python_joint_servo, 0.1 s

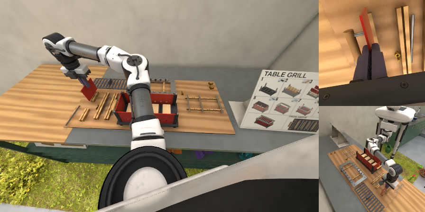R joints 11 101 -88 69 -80 95 -101, 808 254 119, 0 0 -100, -34 -94 0, 3. Torso joints 612. Base. Head -16 53. Camera 242 -20 536, 58 -17 -80, -28 -96 0
arm.servo_j([0.197, 1.764, -1.542, 1.212, -1.395, 1.667, -1.770])
arm.gripper.move(0.003)
torso.move(0.612)
base.move(0.000, 0.000, 0.000)
head.move(-0.280, 0.921)

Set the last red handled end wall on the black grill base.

arm.servo_j([0.262, 1.829, -1.498, 1.276, -1.342, 1.714, -1.611])
arm.gripper.move(0.000)
head.move(-0.278, 0.920)
